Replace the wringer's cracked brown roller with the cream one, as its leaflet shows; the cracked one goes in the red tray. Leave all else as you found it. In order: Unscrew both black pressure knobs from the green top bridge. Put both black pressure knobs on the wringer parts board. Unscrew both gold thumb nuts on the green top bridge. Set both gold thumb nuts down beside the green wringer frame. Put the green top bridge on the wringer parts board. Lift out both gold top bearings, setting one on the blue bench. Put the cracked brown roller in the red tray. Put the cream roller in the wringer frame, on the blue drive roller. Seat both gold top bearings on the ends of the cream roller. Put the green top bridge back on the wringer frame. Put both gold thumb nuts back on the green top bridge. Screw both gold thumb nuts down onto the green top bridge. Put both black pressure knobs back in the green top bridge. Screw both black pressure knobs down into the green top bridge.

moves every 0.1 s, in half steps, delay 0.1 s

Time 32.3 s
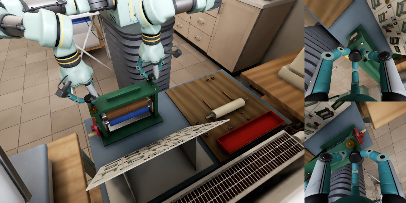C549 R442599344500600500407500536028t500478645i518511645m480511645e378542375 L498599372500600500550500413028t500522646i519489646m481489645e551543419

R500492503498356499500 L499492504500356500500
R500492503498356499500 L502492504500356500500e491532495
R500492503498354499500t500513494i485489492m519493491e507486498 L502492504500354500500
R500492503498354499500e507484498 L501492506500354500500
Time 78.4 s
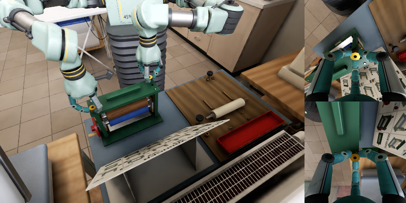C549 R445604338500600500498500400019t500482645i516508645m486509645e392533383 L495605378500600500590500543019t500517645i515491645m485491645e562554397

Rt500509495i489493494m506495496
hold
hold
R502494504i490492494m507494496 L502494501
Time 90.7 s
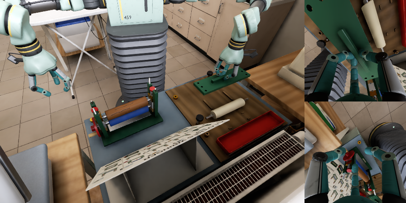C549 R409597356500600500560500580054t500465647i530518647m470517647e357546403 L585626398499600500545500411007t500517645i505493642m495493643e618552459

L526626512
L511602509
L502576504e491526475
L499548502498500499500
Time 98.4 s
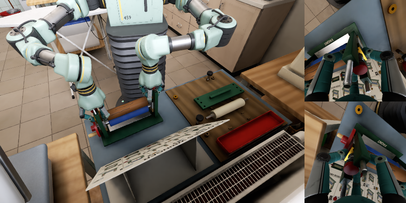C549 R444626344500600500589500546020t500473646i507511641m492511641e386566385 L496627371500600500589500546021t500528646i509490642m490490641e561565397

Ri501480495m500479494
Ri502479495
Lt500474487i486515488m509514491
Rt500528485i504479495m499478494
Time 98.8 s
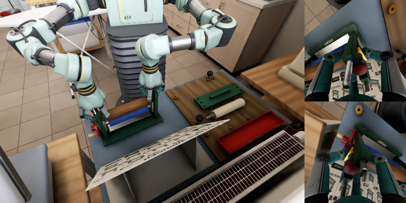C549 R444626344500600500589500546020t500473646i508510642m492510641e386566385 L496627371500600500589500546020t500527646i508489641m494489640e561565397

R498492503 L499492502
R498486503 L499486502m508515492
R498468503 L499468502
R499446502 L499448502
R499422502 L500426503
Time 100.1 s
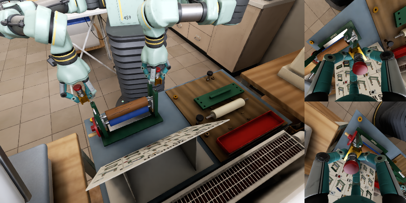C549 R435597347500600500582500558020t500471646i509509642m492509642e378547388 L505601367500600500592500538019t500527646i507489640m494489640e567546399

R394496539500464500500 L614584454500532500500
R395496537500466500500i503481496 L590612466500532500500m505517493
R399496538500466500500 L560634478498532499500
R416496533500472500500 L530648491498532499500
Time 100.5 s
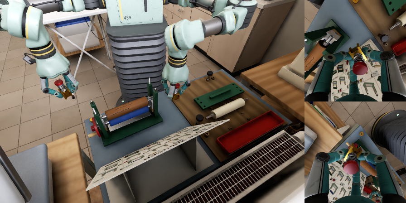C549 R417597353500600500568500573020t500471646i509509642m492509642e363546398 L521619360499600500598501520019t500527646i507489640m494489640e576556404

R434496527502478501500 L511652499498532499500
R462496516 L503644502500528500500
L502630504500524500500
L500606503498520499500t500473487i491517490m504517493
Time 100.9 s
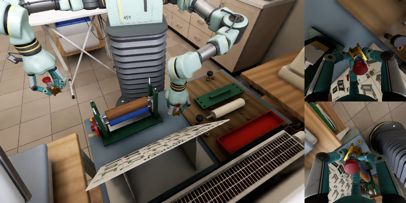C549 R408597356500600500561500580020t500471646i509509642m492509642e357546404 L522644359500600501600500503019t500527646i507489640m494489640e574570405

R500496503499500502500 L500580503497516500500
L500554503
L502536504m503518494
R502494504 L500518503
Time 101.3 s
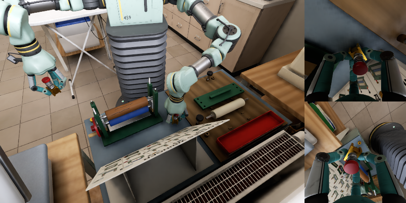C549 R408597356499600500561500580020t500471646i509509642m492509642e357546404 L522656359500600500600500496019t500527646i507489640m494489640e572578406

hold
hold
Rt500531483m497480495 Li492518490m503518493
hold
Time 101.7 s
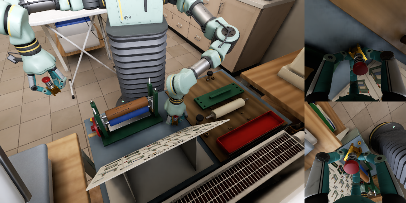C549 R408597356499600500561500580020t500471646i509509642m492509642e357545404 L522657359500600500600500496019t500527646i507489640m494489640e572579406

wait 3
R503496502 Lt500473486i493518491m502518494
hold
hold
Lt500485494i495507496m502508497
Lt500499500i500499500m501500500
Lt500501500i501499500m499499500
L503494502t500503500i503499500m498499500
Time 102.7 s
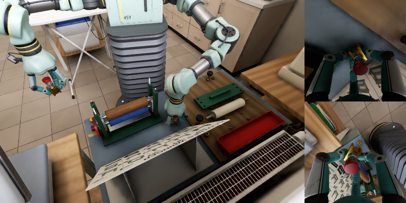C549 R408597356499600500561500580020t500472646i509509642m492509642e357546404 L522657359500600500600500496022t500529646i508488641m493488641e572578406

L503494502t500503500i503499500m497499500
L503488502t500508500i513495503m486495503
L500468503t500513500i525490505m474489505e501476493
L500444503t500509500i522493504m477493504
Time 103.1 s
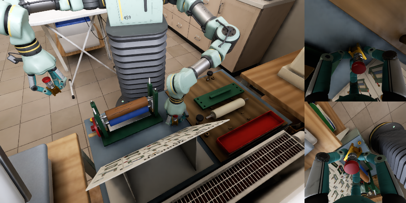C549 R408597356499600500561500580020t500472646i509509642m492509642e357546404 L522656359500600500600500496044t500538646i520483644m480483643e573577406

L500416503500502500500t500504500i515496503m485496503
L503396502500506500500i507499501
L502374501500518500500m497500501
L499356502500532500500
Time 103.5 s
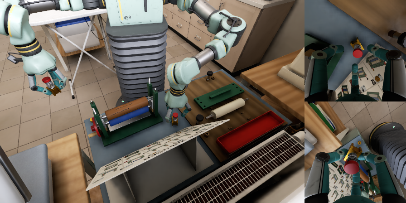C549 R408597356499600500561500580020t500472646i509509642m492509642e357546404 L522640359500600499600500492066t500542646i535479646m466479646e575566404

L485346503501546498500i501500500
L466344504501554498500
L431360504501560498500
L399380505502562501500
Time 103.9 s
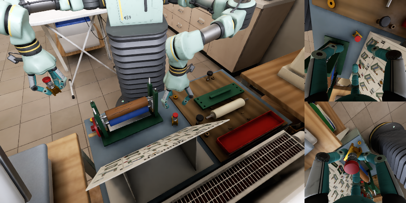C549 R409597356499600500561500580020t500472646i509509642m492509642e357545404 L517614359500600499593500464066t500542646i535479646m465480646e573549402

L369414505502560501500
L351444506500556500500
L341468506500552500500
L340486507500550500500
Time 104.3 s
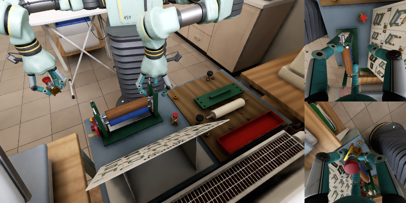C549 R408597356499600500561500580020t500472646i509509642m492509642e357546404 L493603360500600500576500435066t500542646i535479646m465480646e554540395

L355514507499552502500
L378544507499552502500
L419562506499544502500
L456560504499532502500
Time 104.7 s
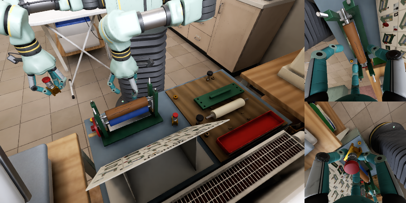C549 R408597356499600500561500580020t500472646i509509642m492509642e357545404 L471608360500600500553500415066t500542646i535479646m465480646e534543392

L486540502
L499520502
L502504504
hold
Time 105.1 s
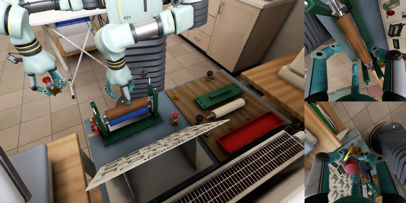C549 R409597356499600500561500580020t500472646i509509642m492509642e357545404 L469614360500600500547500412066t500542646i535479646m465480646e532546391

hold
L502496501500500500500
hold
hold
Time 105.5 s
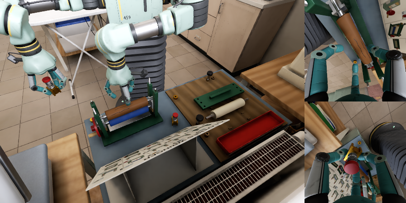C549 R408597356499600500561500580020t500472646i509509642m492509642e357545404 L469614360500600500547500412066t500542646i535479646m465480646e532546391

hold
L501514506500502500500t500507500i507496500m493496500
L501534506500504500500
L501556506
L502566504
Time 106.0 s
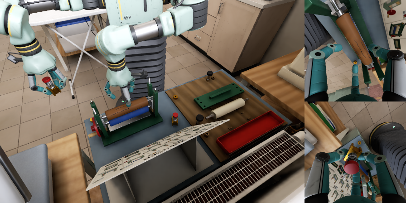C549 R408597356499600500561500580020t500472646i509509642m492509642e357545404 L469617360500600500546500411079t500548646i541476646m459477647e532549391

L500564503
L502556504
L500542503
L502530504
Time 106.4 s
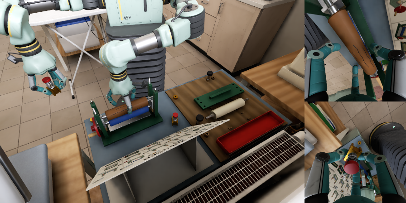C549 R408597356499600500561500580020t500472646i509509642m492509642e357545404 L468628361500600501545500411081t500549646i542475646m458476646e531556391

hold
L503506502
hold
hold
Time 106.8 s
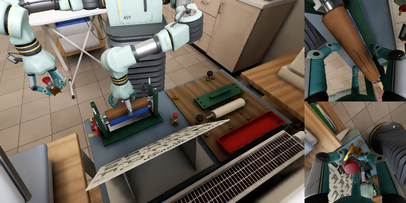C549 R408597356499600500561500580020t500472646i509509642m492509642e357545404 L468631361500600500545500411081t500549646i542475646m458476646e531558391

hold
Lt500496500i496502500m504502500
Lt500488500i490506500m510506500
Lt500488500i490506500m510506500
Lt500488500i490506500m510506500
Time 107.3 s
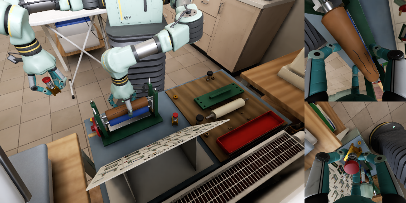C549 R408597356499600500561500580020t500472646i509509642m492509642e357545404 L469631361500600500545500411067t500541647i536479646m464479647e531558391

Lt500496500i490506500m510505500
Lt500494498i494504498m507504498
Lt500485495i484510493m517510493
Lt500476491i475515487m525516487
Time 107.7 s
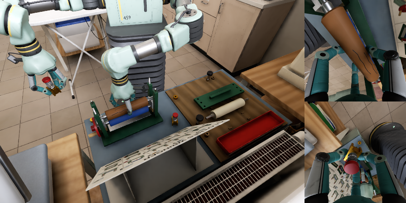C549 R408597356499600500561500580020t500472646i509509642m492509642e357545404 L469631360500600500545500411053t500538647i528482646m472482646e531558391

L500494503t500476491i477515488
L500488503t500472490i480516489m520516489
L500482503i485514492
L502462504
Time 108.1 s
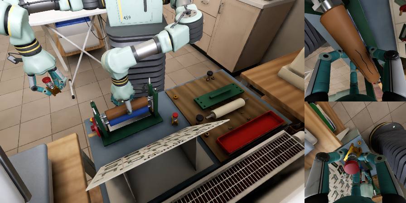C549 R408597356499600500561500580020t500472646i509509642m492509642e357545404 L468631361500600501545501411036t500536646i514485641m486485642e531558391

L503440502
L503410502
L503392502
L505376504497502500500
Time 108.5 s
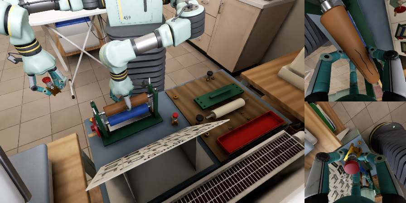C549 R408597356499600500561500580020t500472646i509509642m492509642e357545404 L469622360500600500545500411035t500535646i513484642m487484642e532549391

L516372505494502498500
L549380505492504497500
L588400505491504495500
L625446506490504497500
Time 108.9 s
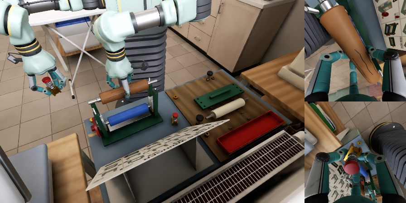C549 R408597356500600500561500580020t500472646i509509642m492509642e357545404 L473602361501600497544497410035t500535646i513484642m487484642e538535393

L648488506490504497500
L656522508491504495500
L658534506492504497500
L656540508492504497500
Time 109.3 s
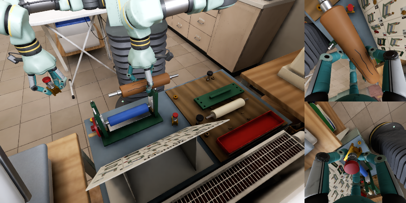C549 R409597356499600500561500580020t500472646i509509642m492509642e357545404 L497600361503600491542491410035t500535646i513484642m487484642e561534399

L656540508492504497500
L656540508491504495500
L656540508492504494500
L656540508491504495500
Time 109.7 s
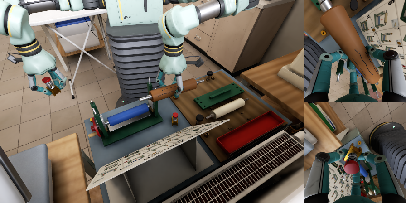C549 R408597356499600500561500580020t500472646i509509642m492509642e357546404 L524608361504599486539486409035t500535646i513484642m487484642e582539409

L656540508492504497500
L656540508492504497500
L655540506491504495500
L655540506491502495500
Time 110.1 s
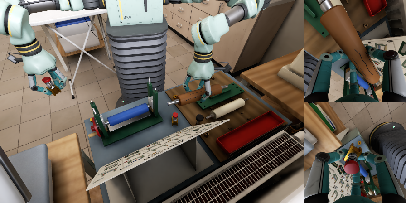C549 R409597356499600500561500580020t500472646i509509642m492509642e357546404 L550616362506598482537481409035t500535646i513484642m487484642e598544423

L655540506491502495500
L656540508491502495500
L655542506492504494500
L643546508492504494500
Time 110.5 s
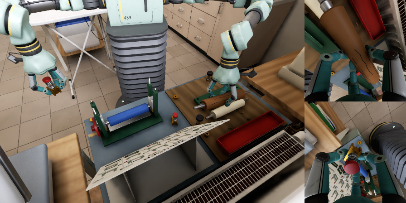C549 R409597356499600500561500580020t500472646i509509642m492509642e357546404 L577624362507597477535476409033t500535646i511484641m489484641e608550436

L625552506491504495500
L586556506
L548552504494502498500
L518534504
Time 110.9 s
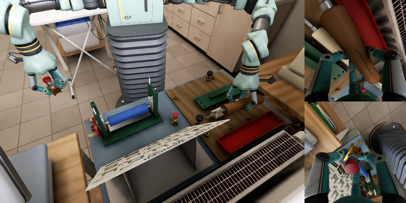C549 R409597356499600500561501580020t500472646i509509642m492509642e357546404 L597634362509596474532472410033t500535646i511484641m490484641e612556443

hold
hold
hold
hold
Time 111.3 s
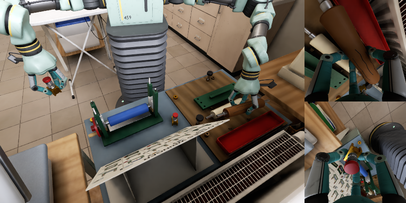C549 R409597356499600500561500580020t500472646i509509642m492509642e357546404 L598637362509596472532471410033t500535646i511484641m490484641e612557443

hold
L496494502
L494492501
hold
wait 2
